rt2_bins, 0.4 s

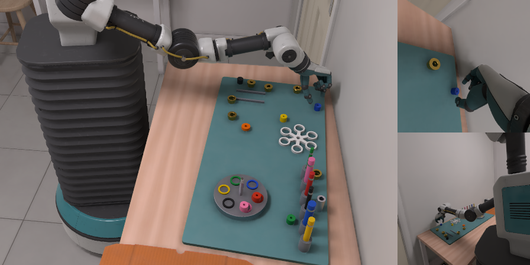R 736 -242 57, 21 -35 -91, 86 51 0, 24, tips 15 20 124, 15 74 125, 6 43 74, -10 40 66, -21 40 59. Base. Camera 257 -1328 970, 6 72 -69, 100 -8 0

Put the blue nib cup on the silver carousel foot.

0 123 125 113 128 128 128 208 128 131 128 128 124 128 128 128 128 128 128 128 128 128 128 128 128 128
